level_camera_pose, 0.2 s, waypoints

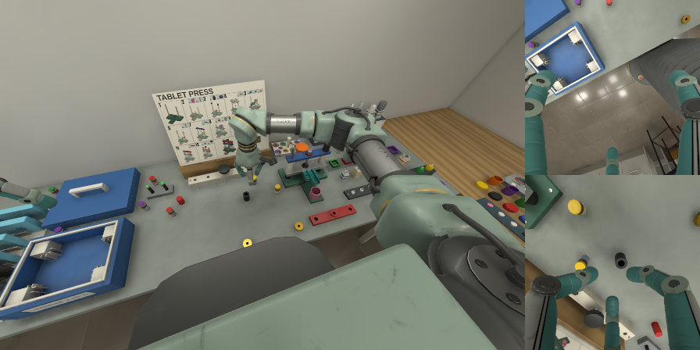R -45 531 421, 1 100 -1, -80 0 -59, 41, tips 0 -29 147, 24 14 147, -25 14 147. L -407 232 108, 0 100 0, 95 0 31, 142, tips 0 82 147, 71 -41 147, -71 -41 147. Base. Camera 683, 0 78 63, 100 0 0
R489633355501600499420500441041t500500500i500500500m500500500 L398558277500600500595500531142t500500500i500500500m500500500 B500500500

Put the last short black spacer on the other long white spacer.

R484645353500600499420500441041t500501500
